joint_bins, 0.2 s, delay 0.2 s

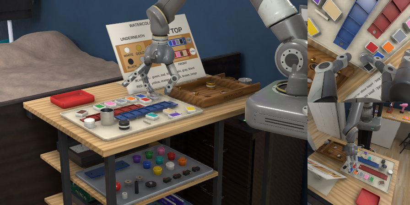R joints 1 32 -7 102 -8 52 -43, 614 -61 60, 3 1 -100, 95 31 3, 42, tips 0 -33 176, 30 125 157, 0 32 178, -30 125 156. Torso joints 703. Camera -444 1458 639, 55 -77 -33, -82 -58 -1

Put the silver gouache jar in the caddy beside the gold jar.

130 130 129 121 125 136 120 57 128 125 128 128 126 129 128 131 127 128 124 132 128
